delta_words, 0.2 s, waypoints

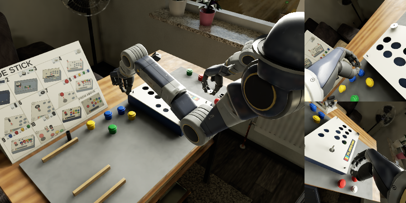R 247 600 835, 0 100 0, -67 0 75, 15, tips 16 32 124, 24 62 125, 6 62 125, -10 43 56, -22 42 51. L -93 601 830, 0 100 -1, 51 -1 -86, 13, tips 15 -35 123, 24 -66 126, 5 -59 124, -10 -43 56, -22 -41 51. Base. Camera 715, 1 62 78, 100 -2 0

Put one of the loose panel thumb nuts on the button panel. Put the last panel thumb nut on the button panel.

R left 12 down 5 near 11 tipaway 0 close 15t502527489i497486495m500486493r500500500l501499501 L right 14 up 2 away 35 tipaway 0 close 13t503480493i497519494m500503499r500500500l501501501 B500500500
